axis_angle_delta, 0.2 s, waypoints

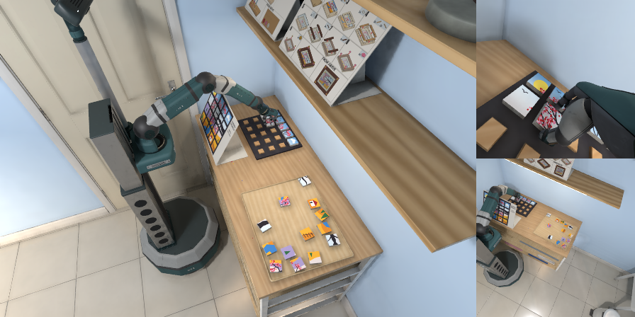R 749 119 36, -4 12 -99, 100 -3 -5, 30, tips 16 16 125, 14 76 126, 6 44 66. Base. Camera 162 -1058 1227, 19 62 -76, 93 -36 -6

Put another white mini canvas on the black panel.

position: -0.1 0.1 -0.3; rotation: 0.13 -0.99 -0.01 1.4; gripper: 1.4; thumb: 0.0 0.6 0.0; index: 0.1 -0.6 -0.1; middle: 0.0 0.0 0.0
base: 0.0 0.0 0.0
